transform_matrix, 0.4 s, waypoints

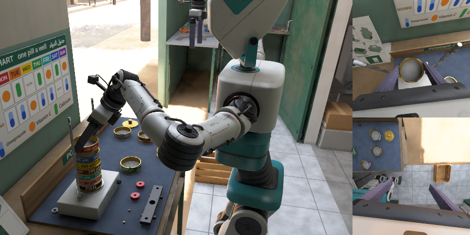R 373 -415 1279, 0 0 -100, 0 -100 0, 128. L 505 376 1102, 57 9 -82, 16 -99 0, 82. Base. Camera -41 1078 1596, 29 -86 -43, -94 -33 3
right matrix: 1.000 0.000 0.000 0.373 0.000 -1.000 0.000 -0.415 0.000 0.000 -1.000 1.279; gripper: 0.128
left matrix: 0.808 0.158 0.567 0.505 0.129 -0.987 0.092 0.376 0.575 -0.001 -0.818 1.102; gripper: 0.082
base: 0.000 0.000 0.000

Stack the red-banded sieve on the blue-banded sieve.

left matrix: 0.808 0.158 0.567 0.504 0.129 -0.987 0.092 0.376 0.574 -0.001 -0.819 1.088; gripper: 0.072
